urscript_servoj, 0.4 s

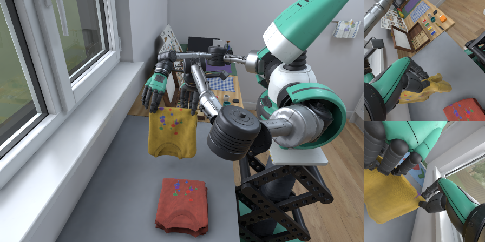R joints 88 37 -73 93 108 -52 -49, 537 27 283, 24 28 -93, -6 96 27, 2, tips 15 36 125, 21 52 126, 8 52 128, -13 47 122, -28 49 109. L joints 111 42 -90 117 107 -67 -13, 382 15 285, 2 18 -98, -4 98 18, 1, tips 14 -35 125, 21 -51 126, 5 -51 126, -13 -48 122, -28 -49 110. Torso joints 235. Base. Camera 356 834 783, 7 -83 -56, -99 -11 4
servoj([1.5399, 0.6400, -1.2781, 1.6180, 1.8922, -0.9080, -0.8610]) # right
rq_move(251) # right
set_thumb([0.015, 0.036, 0.125]) # right
set_index([0.021, 0.052, 0.126]) # right
set_middle([0.008, 0.052, 0.128]) # right
set_ring([-0.013, 0.047, 0.122]) # right
set_little([-0.028, 0.049, 0.109]) # right
servoj([1.9442, 0.7272, -1.5638, 2.0442, 1.8741, -1.1755, -0.2267]) # left
rq_move(251) # left
set_thumb([0.014, -0.035, 0.125]) # left
set_index([0.021, -0.051, 0.126]) # left
set_middle([0.005, -0.051, 0.126]) # left
set_ring([-0.013, -0.048, 0.122]) # left
set_little([-0.028, -0.049, 0.110]) # left
set_torso([0.235])
set_base([0.000, 0.000, 0.0000])

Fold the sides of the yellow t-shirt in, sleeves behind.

rq_move(255) # right
set_thumb([0.020, 0.073, 0.106]) # right
set_index([0.019, 0.029, 0.115]) # right
set_middle([0.004, 0.039, 0.120]) # right
rq_move(255) # left
set_thumb([0.019, -0.073, 0.107]) # left
set_index([0.019, -0.030, 0.116]) # left
set_middle([0.005, -0.040, 0.120]) # left
set_ring([-0.013, -0.047, 0.122]) # left
